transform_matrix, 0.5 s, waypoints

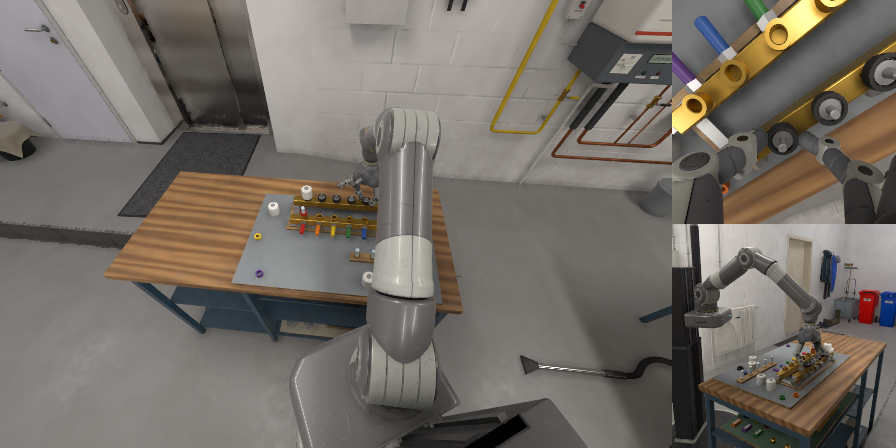R 664 -276 100, 0 0 -100, 93 38 0, 32, tips 0 -30 176, 30 124 157, 0 26 178, -30 124 157. Base. Head -22 51. Camera 10 128 862, 59 -24 -77, -38 -92 0
matrix: -0.377 0.926 0.004 0.664 0.926 0.377 0.000 -0.276 -0.002 0.004 -1.000 0.100; gripper: 0.032; thumb: 0.000 -0.030 0.176; index: 0.030 0.124 0.157; middle: 0.000 0.026 0.178; ring: -0.030 0.124 0.157
base: 0.000 0.000 0.000
head: -0.390 0.886

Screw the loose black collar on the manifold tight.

matrix: 0.339 0.941 0.002 0.665 0.941 -0.339 -0.002 -0.276 -0.001 0.003 -1.000 0.100; gripper: 0.015; thumb: 0.000 -0.020 0.172; index: 0.030 0.112 0.167; middle: 0.000 0.011 0.173; ring: -0.030 0.112 0.167
